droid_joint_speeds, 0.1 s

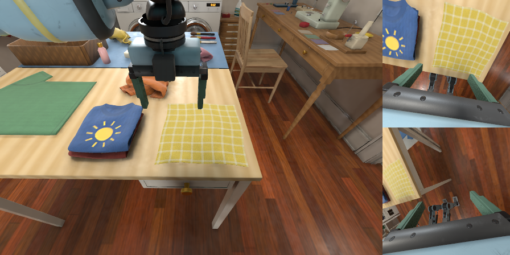R joints 66 100 -7 106 121 -95 28, 405 -467 991, 18 32 -93, -12 -93 -35, 110. L joints 144 19 -87 93 -72 98 -105, 496 46 960, 0 0 -100, 0 -100 0, 110. Torso joints 274. Base. Camera 232 1 1172, 67 1 -74, 2 -100 0

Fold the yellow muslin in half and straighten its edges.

[0.51, -0.41, -0.50, -0.20, -0.11, -0.04, -0.19, 0.00, 0.03, 0.00, 0.01, -0.01, 0.01, 0.02, 0.00, 0.00, -0.012, 0.000, 0.000, 0.00]
